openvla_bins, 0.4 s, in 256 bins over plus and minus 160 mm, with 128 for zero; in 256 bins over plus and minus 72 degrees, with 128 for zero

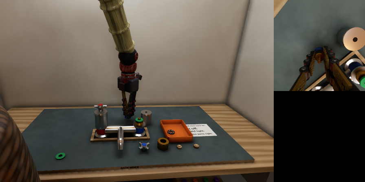R -44 105 828, -2 93 36, 80 23 -55, 21. Base. Camera 448, 3 -94 -34

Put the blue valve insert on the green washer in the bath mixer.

137 65 87 128 130 129 1 128 128 128
